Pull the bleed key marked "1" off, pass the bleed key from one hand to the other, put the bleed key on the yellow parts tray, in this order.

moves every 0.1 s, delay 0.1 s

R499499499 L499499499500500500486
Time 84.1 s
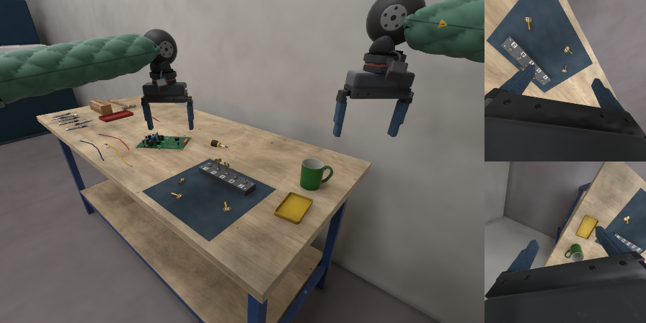C529 R566551376500600500400500498110e668516304 L446566424500600500400500498110e358527333

L503501502500502500500
L511504506500505500473
L521509513500509500500
R500498499 L529514520500514500485
L533518522500516500500e537511527
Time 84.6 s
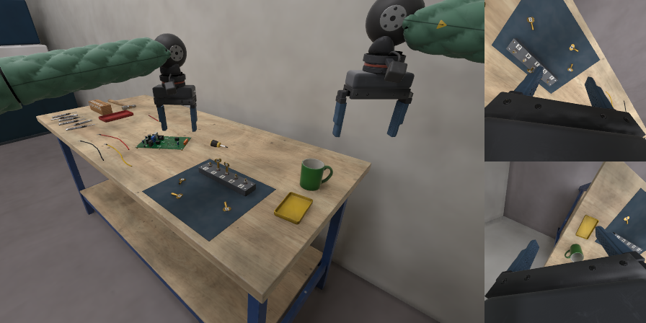C529 R566551377500600500400500498110e668516305 L454571430500600499401500512067e366529340

L535519523501516500486e539511526
L533520522501516500500e539514525
L533521522501517500487e541517525
R498498498 L532523521501517499500e541516523
L530526521500516499500
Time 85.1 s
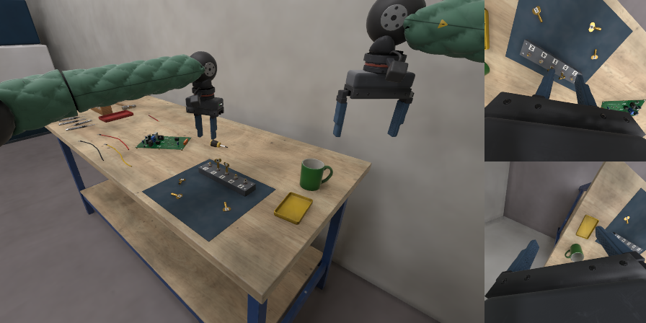C529 R566551376500600500400500498110e668516304 L473583443500600500409500542040e384534352

L527530519500516500500
L524533516501516500500
L517530511501514500500
L507520504501509500500e516515507
L501511500501505499500e509510504
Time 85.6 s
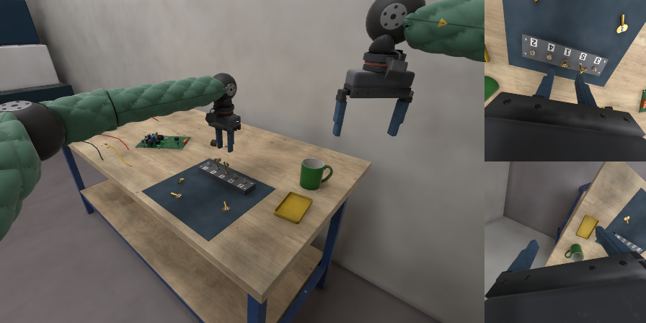C529 R566551376500600500400500498110e667516304 L484599450500600499423500564040e396543358

Le508505503
hold
hold
hold
L499499499
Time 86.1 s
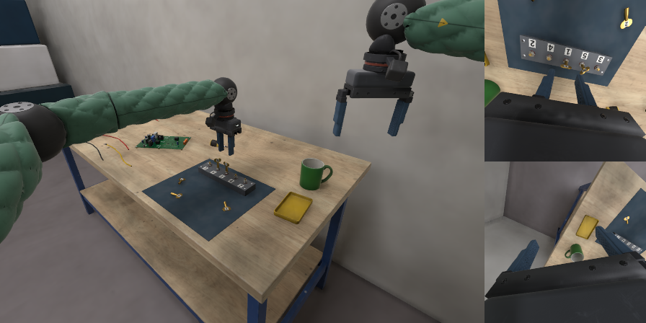C529 R566551376500600500400500498110e668516304 L484600451500600500424500566040e396543358

hold
L497497498
hold
hold
hold
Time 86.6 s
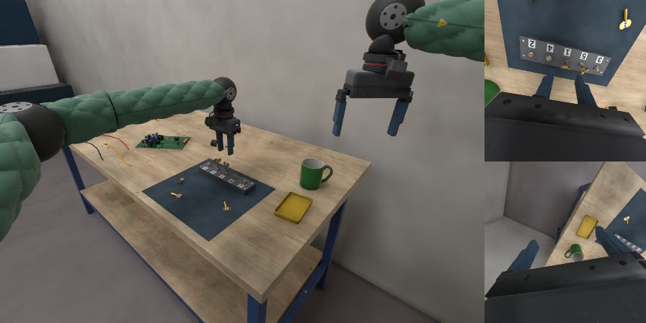C529 R566551376500600500400500498110e668516304 L484600450500600500424500565040e396543358

L500509499
L500519499
L499523500
L499522500
L499518499
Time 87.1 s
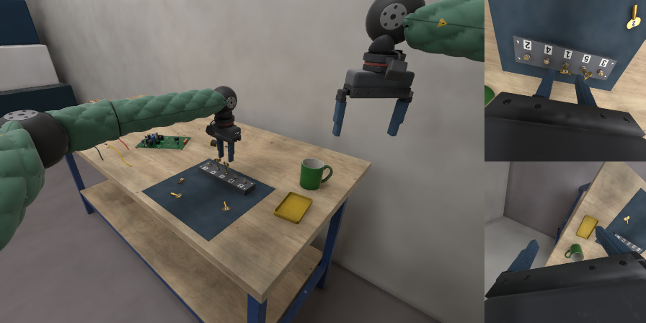C529 R566551376500600500400500498110e668516304 L484610451500600500424500565040e396548358

L499512498
L499507498
L499503499
L499500499
hold
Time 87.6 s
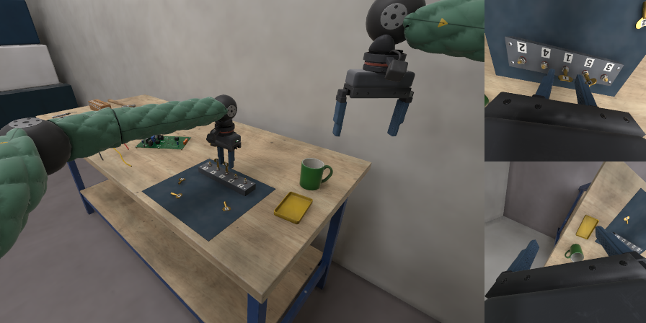C529 R566551376500600500400500498110e668516304 L484614451500600500424500565040e396551358

L499499499500499500460
hold
hold
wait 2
L499496499
L499494499
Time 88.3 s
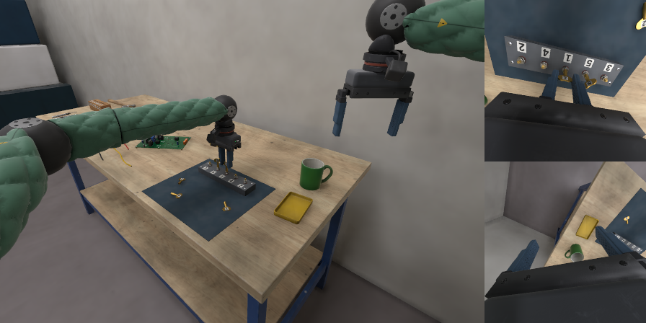C529 R566551376500600500400500498110e668516304 L484614451500600500424500565027e396551358

L499491499e509499503
L499488499e511496504
L499485498
L499484498
L499483499
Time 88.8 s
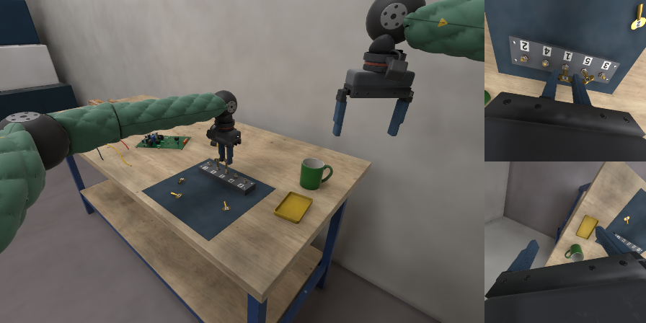C529 R566551376500600500400500498110e668515304 L484608451500600500424500565027e396546358

L499488499
hold
hold
hold
R492502505498503501486 L500493498503501498500
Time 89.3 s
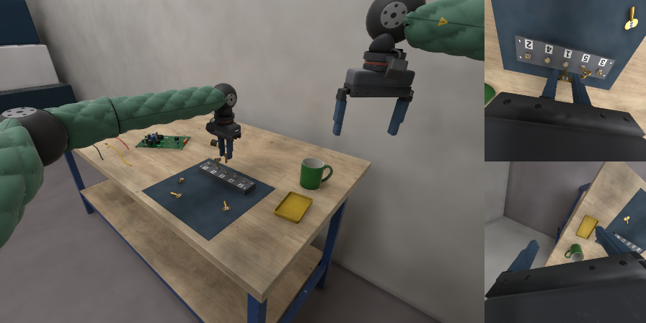C529 R566551376500600500400500498110e668516304 L484605451500600500424500565027e396546358

R483507512496506502473 L502486496506501495500
R472513522492510503500e475498534 L505481491509501491500
R465516528490513504470e468497540 L508480486512501488500
R462518531489514504500 L510481481514501487500
R463518531490514504486 L512484478513501487500
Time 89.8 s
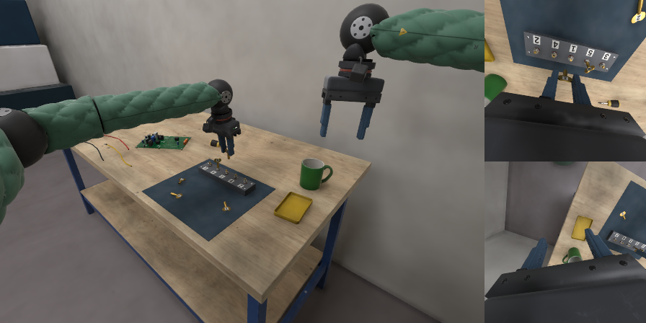C529 R553558387494599487401496516070e655515320 L487598446514598516425500566027e382546352

R463518532490515505500 L513486476513501487500
R463518532490515505486e462511539 L513487475513501487500e475511488
R463518531490514504500e461512538 L513489475513501487500e478512487
R461516531490514505492e460516537 L512489476513502487500
R461517532489515505500e458518536 L512490475514502487500
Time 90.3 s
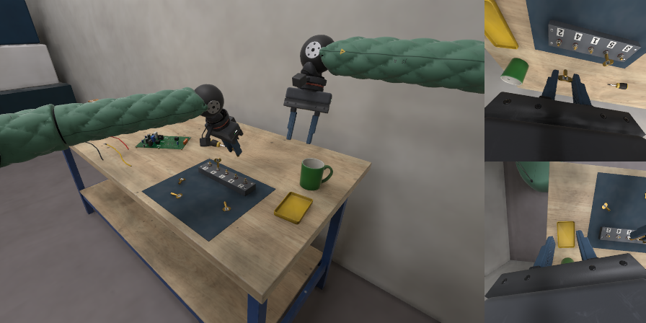C529 R530570407478592468411495546034e636520338 L496591432539582541427500568027e366550344

R462518533490515505500 L512490475514501487500
R462518533490515505500 L513491474513501487500
R464517531490514504500 L513491475513502488500
R473512524493510503500 L510493481510501491500
R484506514496507503500 L506496487506501494500
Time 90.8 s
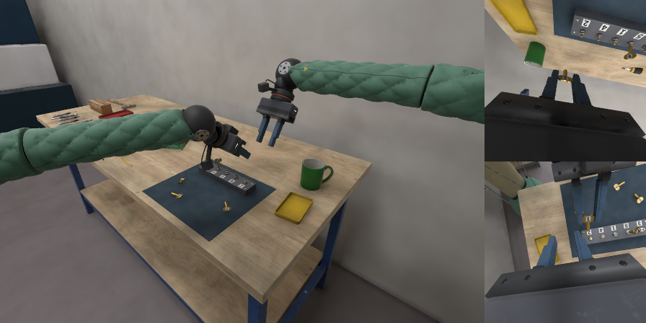C529 R512579423464584459425500566034e618530352 L502587421554562557428500569026e357559337

R494501505
L502498497
hold
R501498499
hold
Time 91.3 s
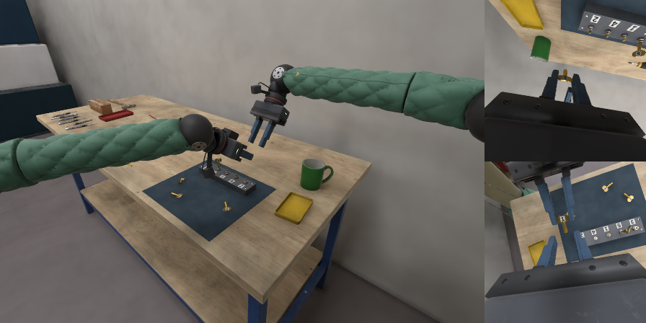C529 R510580426460582459428500569034e617531353 L503586419557558559428500570026e356561336

L500499499
R501498498 L501498498
R501497498e492501504 L502498498
R501497498
L501499499
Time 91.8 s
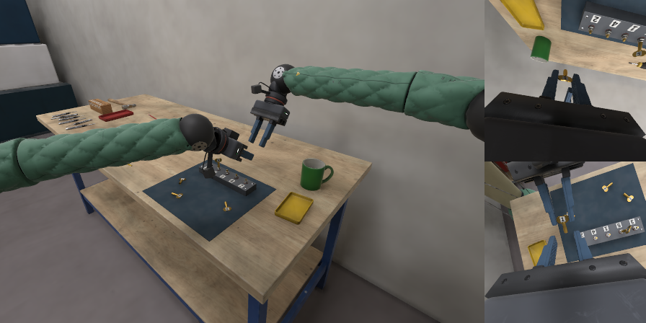C529 R510580425460582459428500569034e617530353 L503586419557558558428500570026e357561336

hold
hold
R498505496
R495512492
R493516491
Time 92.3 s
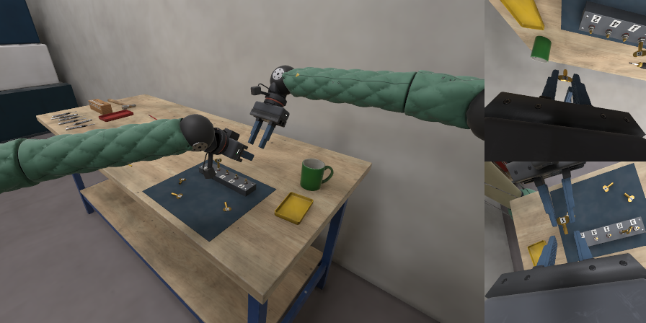C529 R509583424460582459428500569034e617531353 L503587419557558558428500570026e357561337

R493514491
R494511492501499501500
R496508494
R498504496500500500500
R499502498
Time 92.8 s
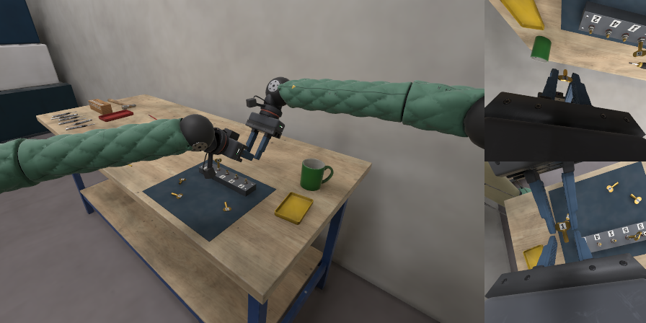C529 R506589421460582459427499569034e618534353 L503586419557558558428500570026e357561336

hold
hold
R500498498500500500466
hold
hold
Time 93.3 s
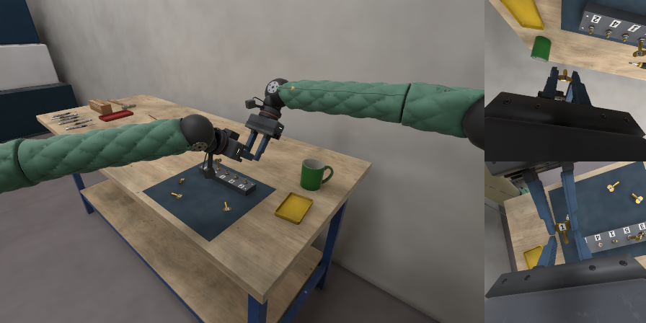C529 R505590421460582459428499569019e618534353 L503586419557558558428500570026e357561336

hold
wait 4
R501498499 L500499499500499500522
hold
hold
hold
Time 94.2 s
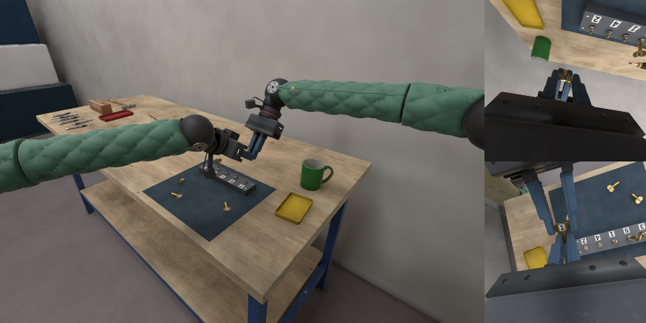C529 R505590421460582459428499569008e618534353 L503587419557558559428500570041e357561336

hold
hold
R505500500501500499500 L499496497
R512502502503500497500 L496493494
R525507499506500494500e507495495 L490487488e492494493
R540513491510500491500e521491487 L483481480e484490487
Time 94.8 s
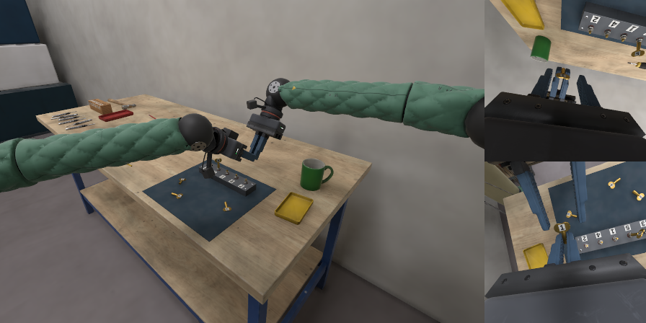C529 R511592421464586463428500569008e621532351 L501584416557558559428500569049e354559334

R548516485512500489500e529492482 L478475475
R548520482512501488500e527492482 L477473473
R545526482512501487500 L479478478
R541533482512500486500 L486485485
R534537486512500487500 L493492493
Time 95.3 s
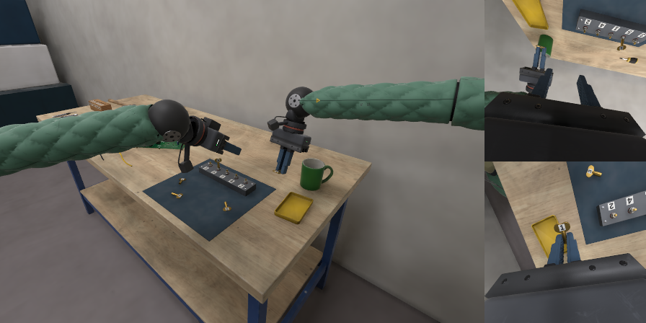C529 R534603414482597483428499570008e638526340 L490573406557557559428500569049e343553325

R526541490512500488500e506502496
R517535493509500490500e498502502
R508523496506500494500e494504506
R502513498504500497500 L500498498
R500504498
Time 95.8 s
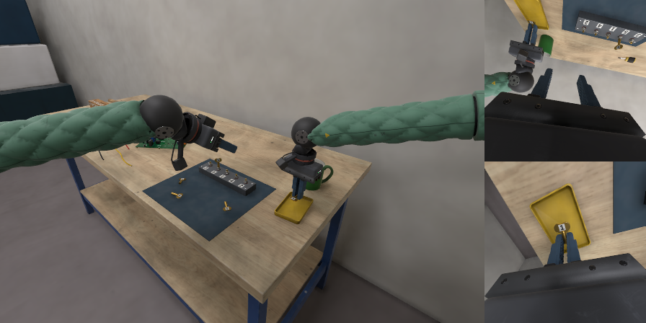C529 R544621410499600499428500569008e641526338 L489572405557558559428500569049e343553324

hold
hold
hold
hold
hold
R499498499500500499500
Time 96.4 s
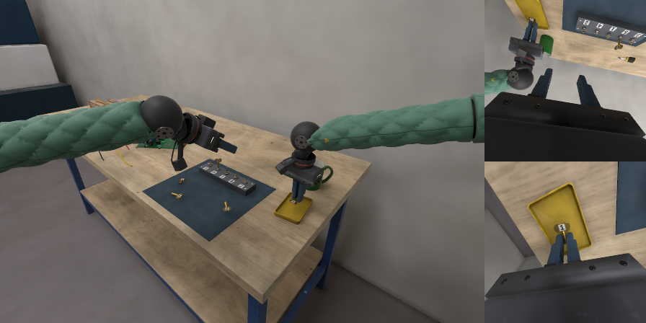C529 R544622410500600500428500569008e641526338 L489572405557558559428500569049e343553324

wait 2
R500499499
hold
R500500499
R500506499
R500512499
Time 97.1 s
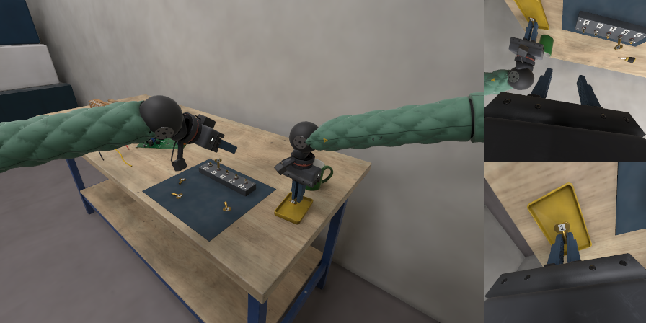C529 R544623410500600500428500569008e640527339 L489572405557558559428500569049e342553324

R500513499
R500509499
R500505499
R500502499500500501516
hold
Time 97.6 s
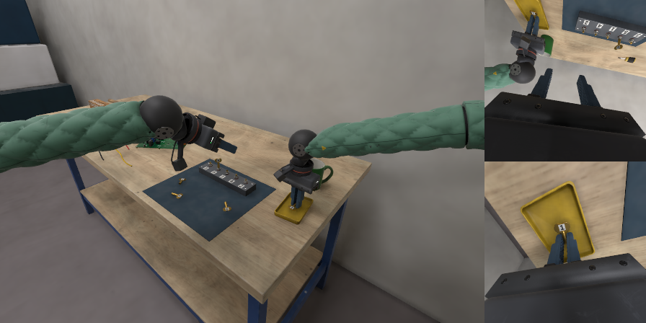C529 R543628410500600500428500569008e640530339 L489572405557558559428500569049e343553324

hold
hold
R500497499
R500492499
R500484499
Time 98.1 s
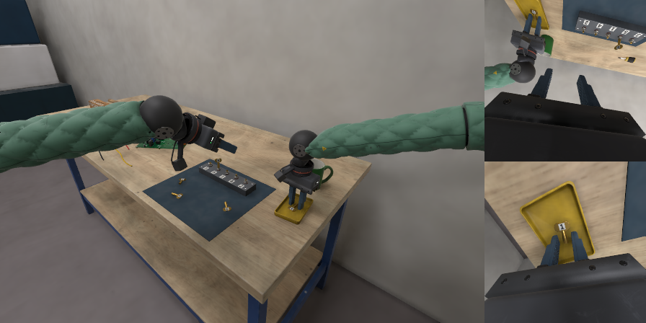C529 R543627410499600500428500569024e640529339 L489572405557558559428500569049e342553324

R500470499e497489499
R501458498500500500526e497484497
R500452498e498483496
R500453499
R500461500
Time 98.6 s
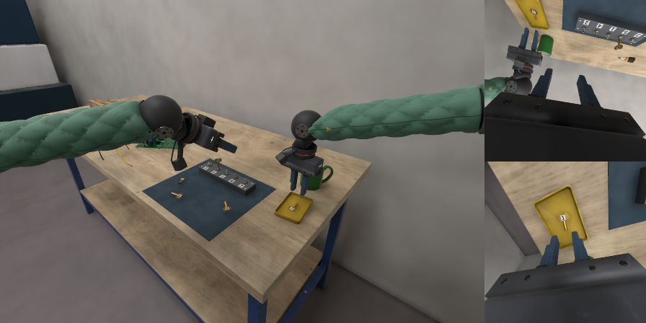C529 R543607410499600500428499569050e642520335 L489572405557558559428500569049e342553324

R501473499
R501486499
hold
hold
hold
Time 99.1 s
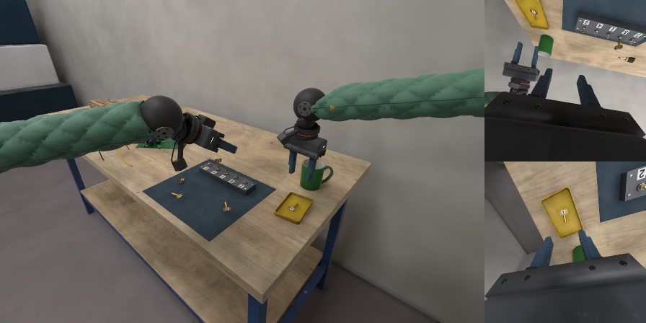C529 R544600410499600500428500569050e642517334 L489572405557558559428500569049e343553324

hold
hold
hold
R501499498
hold
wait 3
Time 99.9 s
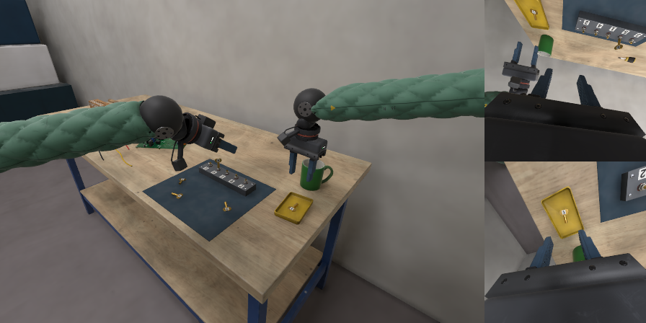C529 R544600410499600500428500569050e642518334 L489572405557558559428500569049e342553324

hold
R500498499
hold
hold
hold
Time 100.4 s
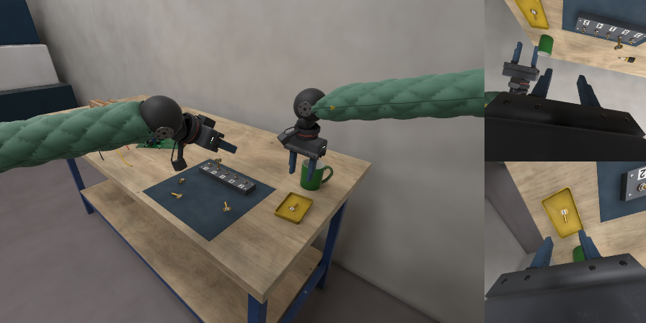C529 R544600410499600500428500569050e642517334 L489572405557558559428500569049e342553324

done
